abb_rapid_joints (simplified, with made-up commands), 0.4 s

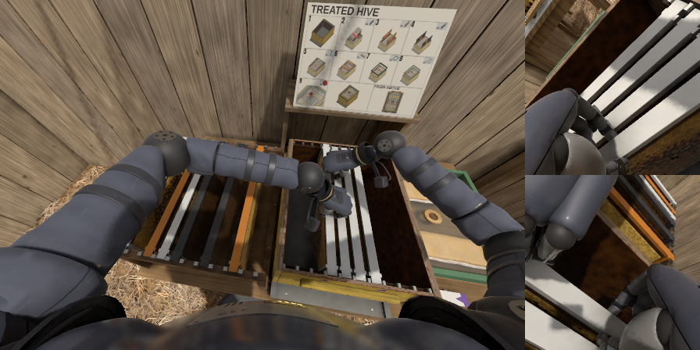R joints 34 52 -41 99 84 -66 -56, 503 -232 256, 13 -3 -99, 17 99 -1, 8, tips 14 31 123, 15 64 125, 6 45 63, -11 43 56, -22 42 51. L joints 75 -1 -102 92 68 -42 -2, 366 -210 254, 13 -2 -99, 16 99 0, 9, tips 15 -31 124, 15 -64 124, 6 -45 63, -10 -42 56, -22 -42 51. Torso joints 673. Base. Head 0 54. Camera 122 1 807, 58 0 -81, 0 -100 0
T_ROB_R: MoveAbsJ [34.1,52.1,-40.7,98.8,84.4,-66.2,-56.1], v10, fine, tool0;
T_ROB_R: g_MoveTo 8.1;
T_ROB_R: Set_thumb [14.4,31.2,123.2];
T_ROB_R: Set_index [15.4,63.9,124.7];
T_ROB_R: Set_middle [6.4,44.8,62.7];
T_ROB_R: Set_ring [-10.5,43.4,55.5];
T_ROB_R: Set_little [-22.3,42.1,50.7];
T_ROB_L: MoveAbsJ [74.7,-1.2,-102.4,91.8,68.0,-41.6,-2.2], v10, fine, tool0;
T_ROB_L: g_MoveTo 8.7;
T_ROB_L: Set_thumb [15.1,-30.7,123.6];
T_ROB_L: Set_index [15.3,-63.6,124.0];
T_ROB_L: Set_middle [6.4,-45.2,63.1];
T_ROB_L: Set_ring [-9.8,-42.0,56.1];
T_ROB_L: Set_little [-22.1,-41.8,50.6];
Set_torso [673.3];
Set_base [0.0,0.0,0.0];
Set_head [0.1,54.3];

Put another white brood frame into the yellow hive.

T_ROB_R: MoveAbsJ [33.6,51.9,-40.6,97.8,85.3,-66.0,-57.6], v20, fine, tool0;
T_ROB_R: g_MoveTo 12.5;
T_ROB_R: Set_thumb [14.6,27.6,123.6];
T_ROB_R: Set_index [15.5,67.1,124.9];
T_ROB_R: Set_ring [-10.7,43.7,55.2];
T_ROB_R: Set_little [-21.7,41.7,50.7];
T_ROB_L: MoveAbsJ [74.4,-1.7,-102.7,91.2,67.9,-41.7,-2.2], v10, fine, tool0;
T_ROB_L: g_MoveTo 12.7;
T_ROB_L: Set_thumb [15.1,-28.7,123.8];
T_ROB_L: Set_index [15.2,-66.8,124.3];
T_ROB_L: Set_middle [6.4,-44.4,63.8];
T_ROB_L: Set_ring [-9.7,-41.4,56.0];
T_ROB_L: Set_little [-21.4,-40.9,51.1];
